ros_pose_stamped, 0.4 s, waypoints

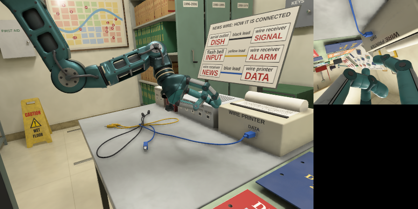R 518 -238 132, 57 -69 -44, 70 13 70, 30, tips 0 29 107, 22 13 152, -14 8 152. Base. Camera 141 -635 298, 43 86 -27, 88 -47 -8
pose: {position: {x: 0.5181, y: -0.2380, z: 0.1317}, orientation: {x: 0.659, y: 0.536, z: 0.002, w: 0.528}}
gripper: {position: 0.0303}
thumb: {thumb_x: 0.0000, thumb_y: 0.0293, thumb_z: 0.1066}
index: {index_x: 0.0221, index_y: 0.0127, index_z: 0.1523}
middle: {middle_x: -0.0136, middle_y: 0.0078, middle_z: 0.1522}
base: {forward: 0.0000, left: 0.0000, turn_left: 0.000}

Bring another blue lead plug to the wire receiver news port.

pose: {position: {x: 0.4652, y: -0.1919, z: 0.1040}, orientation: {x: 0.789, y: 0.342, z: 0.049, w: 0.508}}
gripper: {position: 0.0301}
thumb: {thumb_x: 0.0000, thumb_y: 0.0293, thumb_z: 0.1065}
index: {index_x: 0.0217, index_y: 0.0131, index_z: 0.1523}
middle: {middle_x: -0.0133, middle_y: 0.0078, middle_z: 0.1514}
